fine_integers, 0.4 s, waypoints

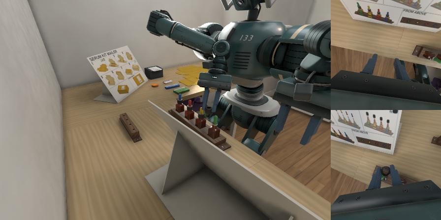R 323 111 156, 44 28 -85, 54 -84 0, 25. L 292 362 194, 1 0 -100, 0 -100 0, 47. Base. Camera 708 501 454, -41 -77 -49, -87 49 -4
32294,11097,15562,-27663,-8181,-7878,2459,29187,36177,19375,-31395,-71,-128,4740,0,0,0

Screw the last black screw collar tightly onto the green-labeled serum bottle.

29399,12282,14880,-27535,-8492,-7787,1464,29185,36182,19349,-31395,-70,-126,4740,-1,0,0
